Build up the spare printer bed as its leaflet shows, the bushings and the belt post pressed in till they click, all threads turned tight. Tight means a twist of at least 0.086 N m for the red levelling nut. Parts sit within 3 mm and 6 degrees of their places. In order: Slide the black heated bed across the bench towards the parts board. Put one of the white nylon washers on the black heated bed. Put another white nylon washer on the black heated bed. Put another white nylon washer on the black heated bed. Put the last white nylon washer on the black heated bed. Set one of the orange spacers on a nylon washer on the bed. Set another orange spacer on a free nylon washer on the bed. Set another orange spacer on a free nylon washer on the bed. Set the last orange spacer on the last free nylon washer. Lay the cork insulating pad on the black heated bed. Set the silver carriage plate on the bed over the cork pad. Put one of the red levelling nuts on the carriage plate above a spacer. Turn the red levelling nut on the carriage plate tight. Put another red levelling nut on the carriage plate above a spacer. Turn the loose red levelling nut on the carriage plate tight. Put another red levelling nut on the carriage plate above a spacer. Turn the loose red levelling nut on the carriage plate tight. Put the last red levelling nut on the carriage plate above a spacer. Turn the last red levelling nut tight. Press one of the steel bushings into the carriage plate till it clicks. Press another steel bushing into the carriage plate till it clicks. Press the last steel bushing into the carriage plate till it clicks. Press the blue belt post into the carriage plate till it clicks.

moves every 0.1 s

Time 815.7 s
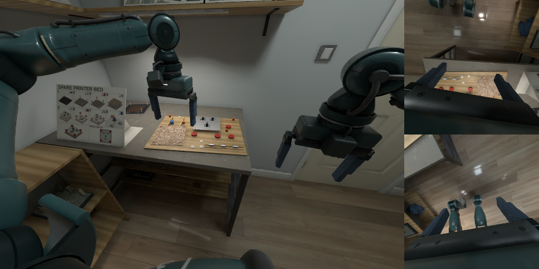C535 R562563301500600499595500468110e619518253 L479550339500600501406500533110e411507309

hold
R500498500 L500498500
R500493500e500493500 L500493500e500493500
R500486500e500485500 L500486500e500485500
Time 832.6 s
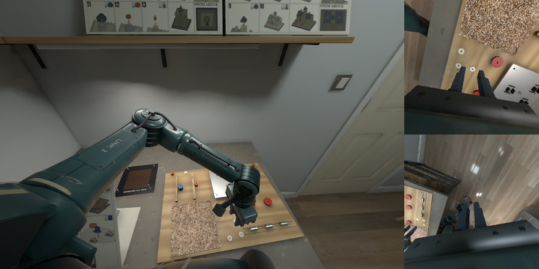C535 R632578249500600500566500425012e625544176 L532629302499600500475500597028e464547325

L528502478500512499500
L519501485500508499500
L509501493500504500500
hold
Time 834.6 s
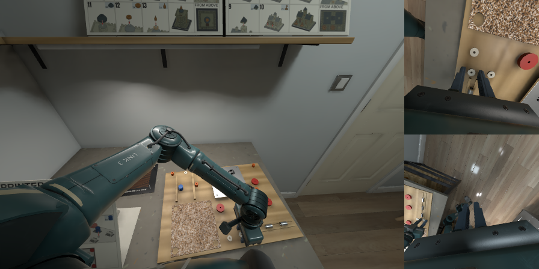C535 R632579249500600500566500425012e625544176 L537643296500600500485500599028e473558321

L500505500500500500480
L500503500
L500501500e502497500
hold
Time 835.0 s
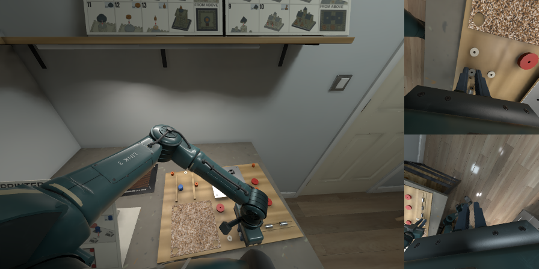C535 R632579249500600500566500425012e625544176 L537643296500600500485500599015e473557321

hold
hold
L500485501
L497471502
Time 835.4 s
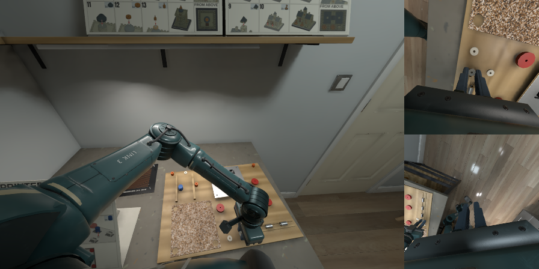C535 R632579249500600500566500425012e625544176 L537639296501600500485500599015e473556322

L483467509500501500500
L467475516499501501500
L456485522499501501500e453481512
L450492524500502500500e449485508
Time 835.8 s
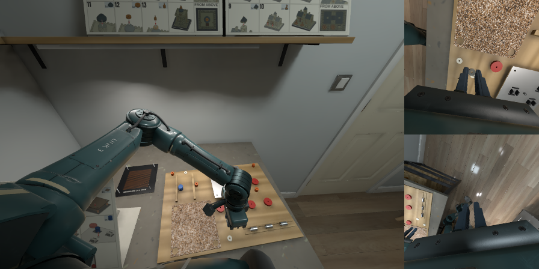C535 R632578249500600500566500425012e625544176 L522630303500600500487500599015e459547326

L448496524500502500500e446488504
L448498524e445488500
L449499525500501501500
L448499525500502501500
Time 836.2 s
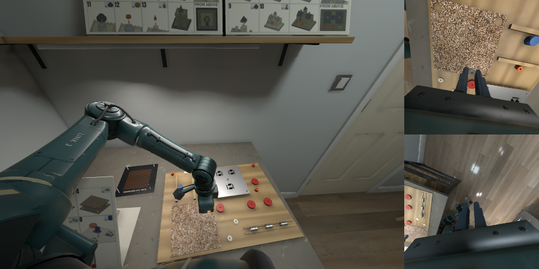C535 R632578249500600500566500425012e625544176 L500629314500600500489500599015e436542326

L449499524500502500500
L448500525500502500500
L448501525e452494481
Re500497498 L449502525500502501500e458494479
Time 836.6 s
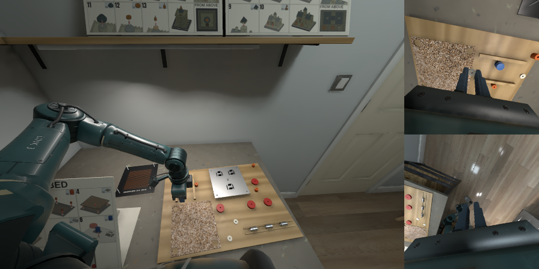C535 R632579249500600500566500425012e625544176 L478630324501600500492500600015e414541319

L449502525e462496477
L449503524500502500500e461504474
L449503524e465507471
L449506524500501501500
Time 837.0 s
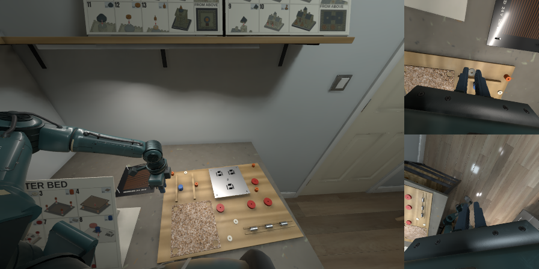C535 R632578249500600500566500425012e625543176 L456630334501600500494500600015e397541308

L452507523500502501500
L457508521
L467507516
L478505510500501500500
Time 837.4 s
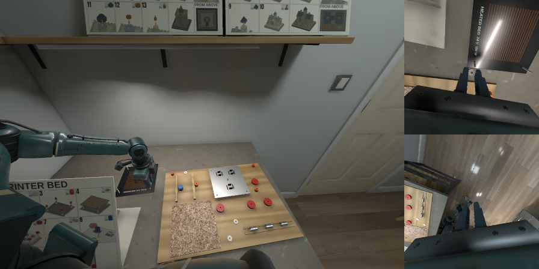C535 R632579249500600500566500425012e625543176 L440634342500600499496501600015e390542300

L490502505
L497500502
hold
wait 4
L502504500
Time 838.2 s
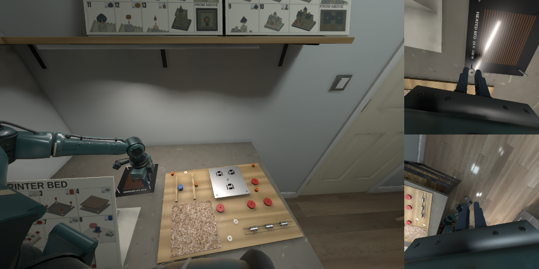C535 R632579249500600500566500425012e625543176 L438634343500600500497500600015e389542299

L503508500
L501510500
L500508500
hold
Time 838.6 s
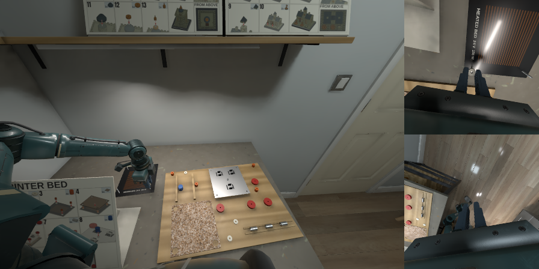C535 R632579249500600500566500425012e625543176 L438637343500600499497501600015e390543301

L500501500
hold
hold
L500508500
L500515500
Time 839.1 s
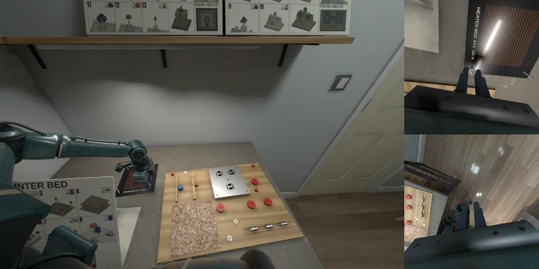C535 R632579249500600500566500425012e625543176 L439639343500600500497500600015e391544301

L500517500
L500514500
L499509500
hold
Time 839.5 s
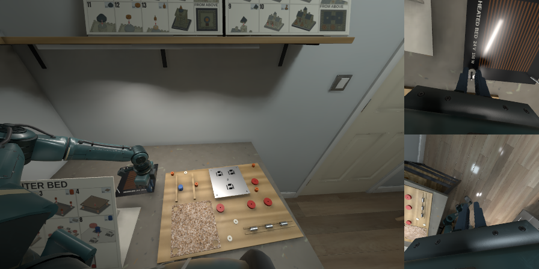C535 R632579249500600500566500425012e625543176 L438645343500600500497501600015e392546303

hold
L500500500500500500513
hold
hold
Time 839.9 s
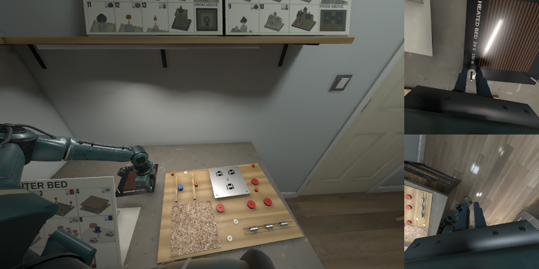C535 R632579249500600500566500425012e625543176 L438645343500600500497500600024e392546303

hold
hold
hold
L500486500e496491497
L503472499500499500500
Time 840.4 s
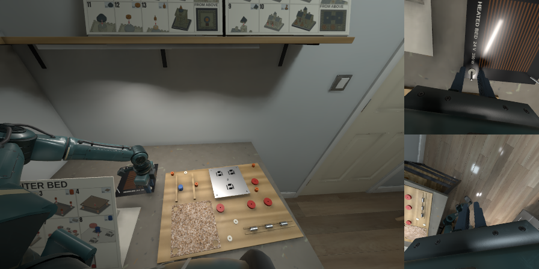C535 R632579249500600500566500425012e625543176 L438643343500600499497501600028e392544303

L514466495501496500500
L527471489500492501500
L540481485500489501500
L548492483500487500500
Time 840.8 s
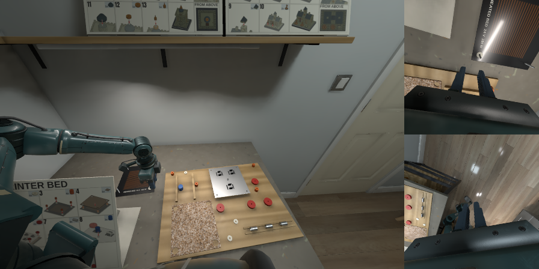C535 R632578249500600500566500425012e625543176 L449630339500600500487500599028e393541304

L551497481500486500500
L551497480500486500500e531499526
L551498480500485500500e534500525
L551498481500485499500e537501524
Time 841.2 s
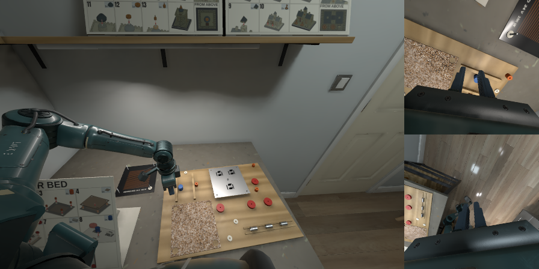C535 R632578249500600500566500425012e625543176 L470629331499600501466499594028e405541314

L551499480500485499500
L550499480500486500500
L551499480500486500500
L551500481500485500500
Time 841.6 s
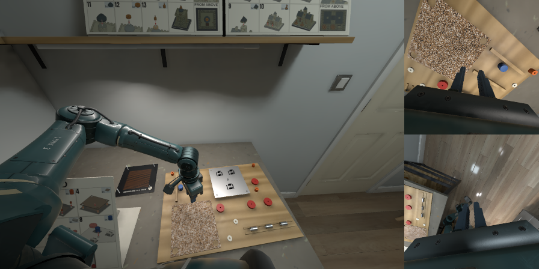C535 R632578249500600500566500425012e625543176 L492629323499600501447499585028e424544323

L550500481500485500500e549508511
Re500502501 L550500481500486499500e550505508
L551502480500486499500
L550504481500486500500
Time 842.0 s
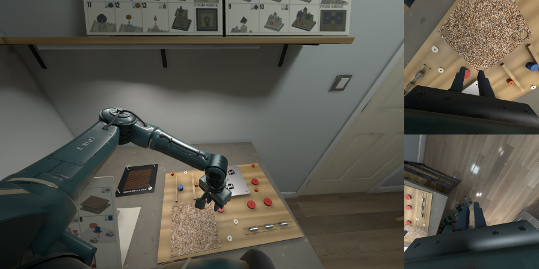C535 R632579249500600500566500425012e625543176 L514629314500600500430499572028e445547327

L548506482500487500500
L542508484500488499500
L531507488500491499500
L521505492500494499500e522504495
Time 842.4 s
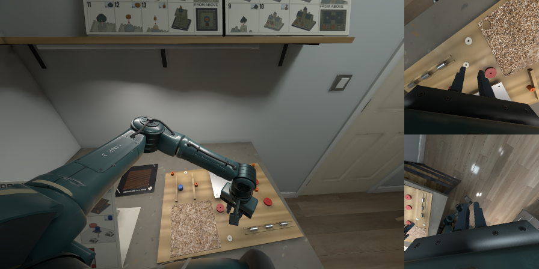C535 R632578249500600500566500425012e625543176 L530632308499600500420500560028e463553325

L510503496
hold
hold
hold
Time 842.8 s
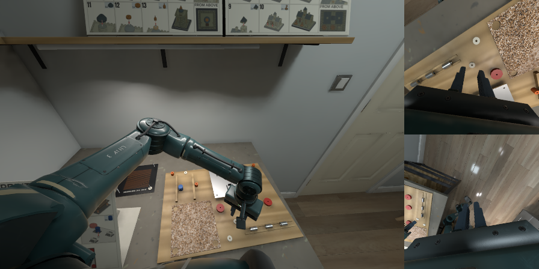C535 R632579249500600500566500425012e625543176 L534633307500600500418500557028e465553324

hold
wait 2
L500510500
L500520501
L499523500
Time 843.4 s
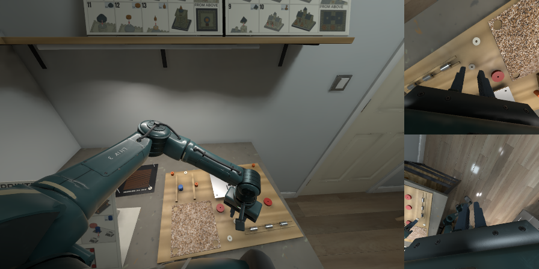C535 R632579249500600500566500425012e625543176 L534637307500600500418500557028e466556324

L500519500
L500514500
L500510500
L500506500
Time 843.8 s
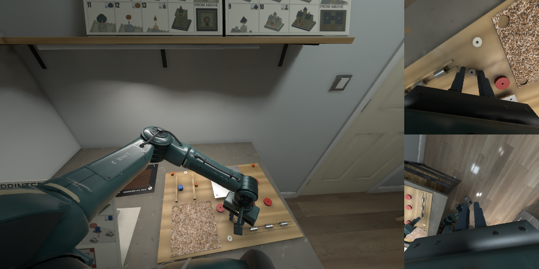C535 R632579249500600500566500425012e625543176 L534643307500600500418500557028e466560323

hold
hold
L500502500500500500480
L500501500
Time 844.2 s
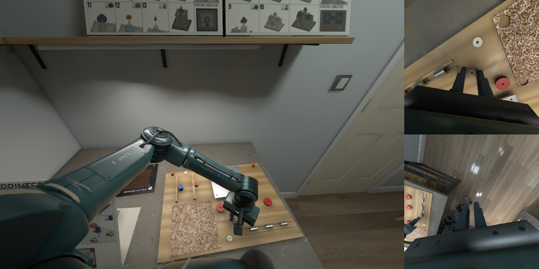C535 R632579249500600500566500425012e625543176 L534643307500600500418500557020e466560323

hold
hold
hold
L499486501
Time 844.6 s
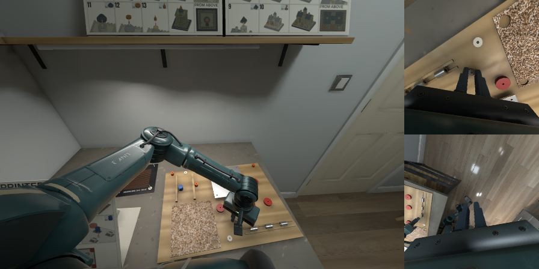C535 R632579249500600500566500425012e625543176 L534643307500600500418500557015e466560323

L497472502500499501500
L485468508500497500500e481477509
L470476514500495500500
L458485520500493500500
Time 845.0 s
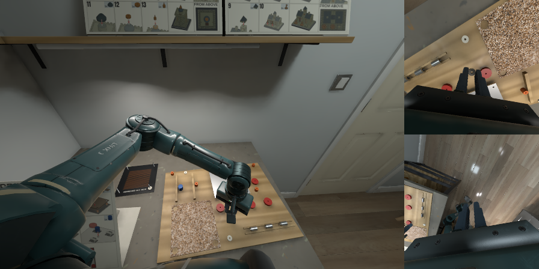C535 R632578249500600500566500425012e625543176 L525631311501600501415500553015e458551326

L453493523499491501500
L451497524499491501500
L451498524500491500500e451489497
L451498524501491500500
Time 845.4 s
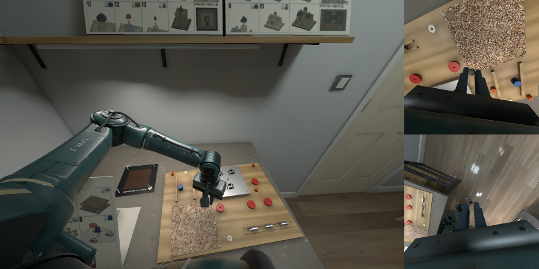C535 R632578249500600500566500425012e625544176 L504630321501600500409500541015e437548326

L451498524500491501500
L450499524500492501500
L451499524500492500500
L451499524500491500500
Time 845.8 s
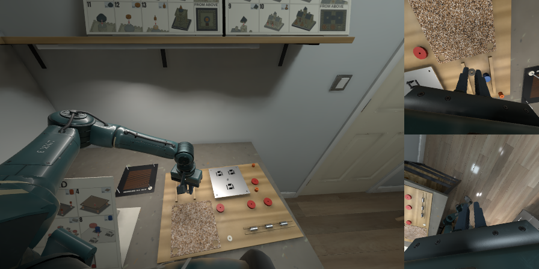C535 R632578249500600500566500425012e625543176 L483629331501600500404500529015e417546320

L451499524500491501500e464493482
L451499524500491501500e467493481
L451500524500491500500e468496479
L451501523500491500500e473499480
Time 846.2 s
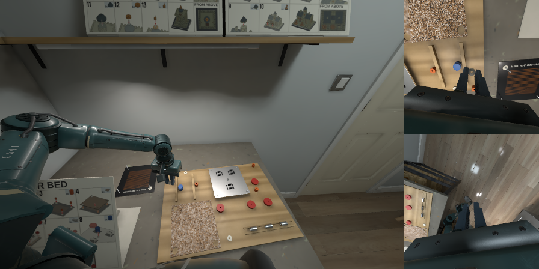C535 R632578249500600500566500425012e625543176 L465629340500600500402500518015e402544312

L451501523500491500500e478498482
L451501524500492501500
L451501524500492501500
L451501524500491500500
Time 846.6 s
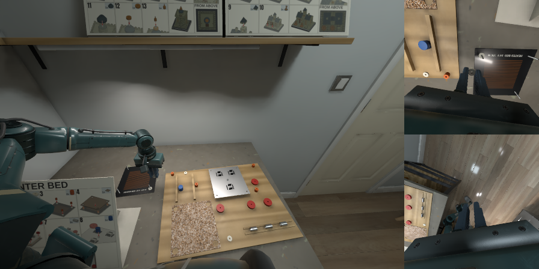C535 R632579249500600500566500425012e625543176 L441630351500600500400500503015e393544304

L450501524500491500500
L451502524501491500500
L451504524501491501500
L452504524500491501500
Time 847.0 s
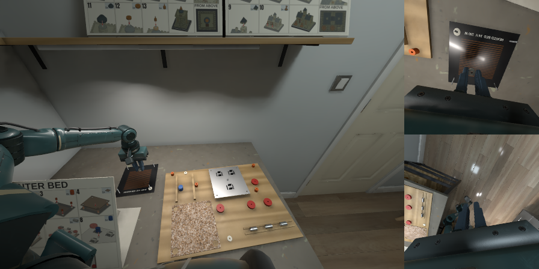C535 R632579249500600500566500425012e625543176 L421631361500600500401500490015e390544300

L452505524500492500500e503502504
L454506522501492500500e505501506
L459505520501493501500
L469504515500494501500
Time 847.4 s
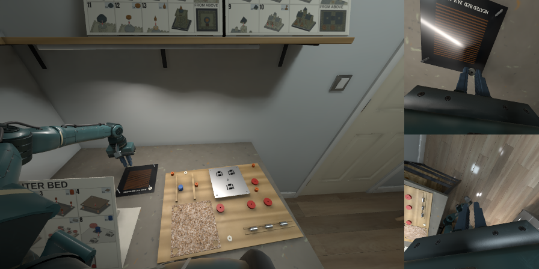C535 R632579249500600500566500425012e625543176 L402633370500600500402500479015e392545303

L480503510500496500500
L490502505
hold
L500500500
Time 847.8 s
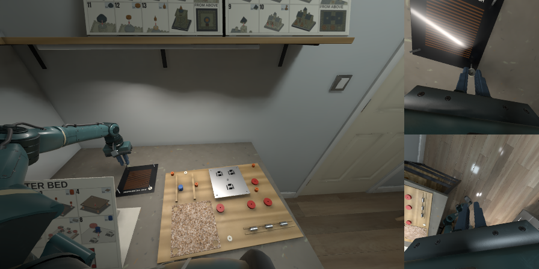C535 R632579249500600500566500425012e625543176 L398634372500600500403500477015e393547304

hold
hold
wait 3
L500505501
L499510502
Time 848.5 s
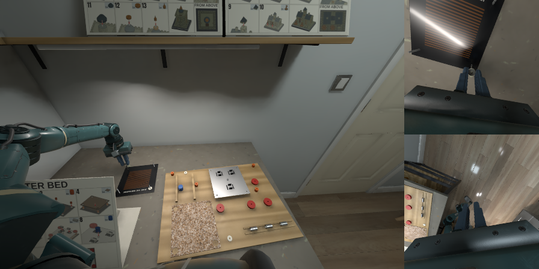C535 R632579249500600500566500425012e625543176 L398634372500600500403500477015e394547304

L500511502
L500508501
hold
L500501500
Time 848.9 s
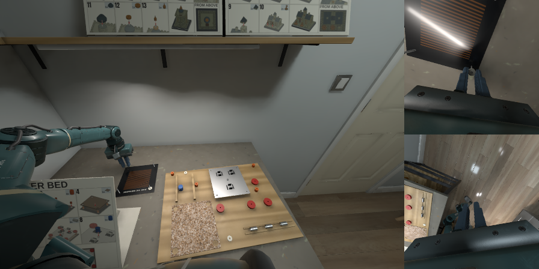C535 R632579249500600500566500425012e625543176 L398638373500600500403500477015e395549305

hold
hold
L500507500
L500515500
L500517500
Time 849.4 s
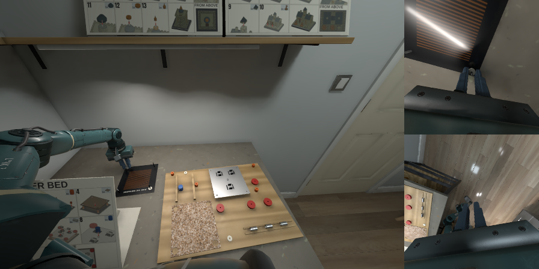C535 R632579249500600500566500425012e625543176 L398642373500600500403500477015e396551306

L500514500
L500509500
hold
hold
hold
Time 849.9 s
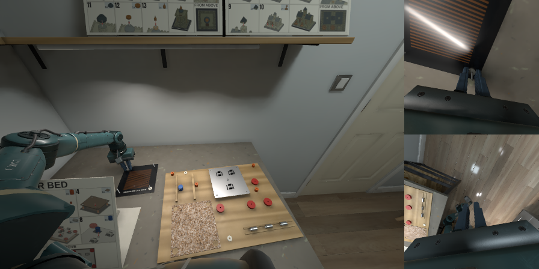C535 R632579249500600500566500425012e625543176 L398645373500600500403500477015e398553307

L500500499500500501513
hold
L500500500500500500500
hold
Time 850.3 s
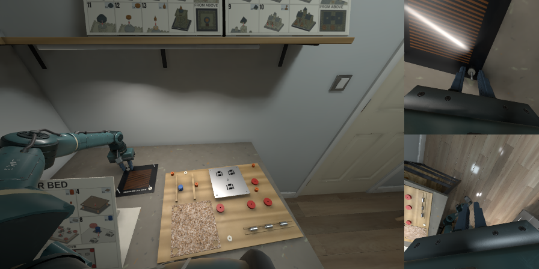C535 R632579249500600500566500425012e625543176 L398645373500600500403500477028e398553307

hold
hold
L500485500
L502471499
L512467492
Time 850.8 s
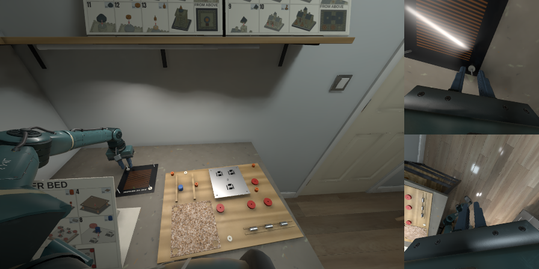C535 R632579249500600500566500425012e625543176 L398639372500600500403500477028e395550305

L525472484
L537482477e485486486
L544492473e490490489
L546497471e494494494
